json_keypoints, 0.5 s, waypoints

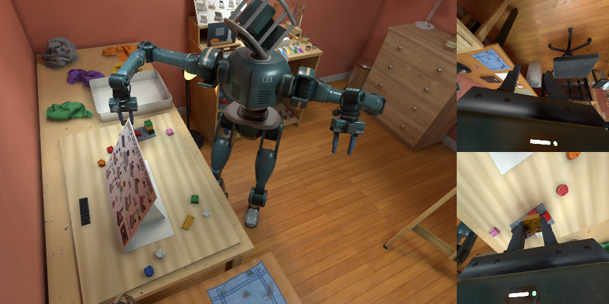R 332 -505 163, 1 0 -100, 47 -88 0, 31. L 305 413 283, 45 11 -88, -25 97 0, 50. Base. Camera 1206 170 1037, -69 -15 -71, -29 95 7
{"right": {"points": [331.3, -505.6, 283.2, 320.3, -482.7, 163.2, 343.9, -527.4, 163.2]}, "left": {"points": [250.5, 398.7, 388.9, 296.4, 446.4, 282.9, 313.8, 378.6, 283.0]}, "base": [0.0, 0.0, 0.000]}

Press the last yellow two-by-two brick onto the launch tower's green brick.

{"right": {"points": [253.0, -487.8, 263.2, 246.6, -479.6, 143.2, 260.5, -494.3, 143.2]}, "left": {"points": [251.4, 397.7, 390.1, 296.2, 446.2, 284.0, 314.3, 378.6, 283.9]}, "base": [-0.5, 0.2, 0.000]}
